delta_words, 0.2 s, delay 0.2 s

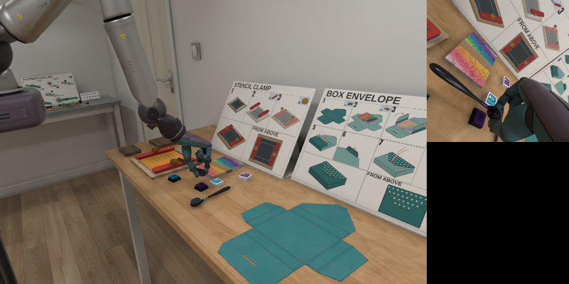R -65 361 804, 12 98 -18, 83 0 56, 6, tips 15 33 124, 16 63 125, 7 45 63, -10 43 55, -22 42 51. Base. Camera 419, -2 32 95, 100 8 0

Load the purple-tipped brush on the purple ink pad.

R left 23 up 33 away 59 tipaway 7 ccw 8 tipleft 5 close 6t501513496i502488496m500500500r500500500l500500500 B500500500
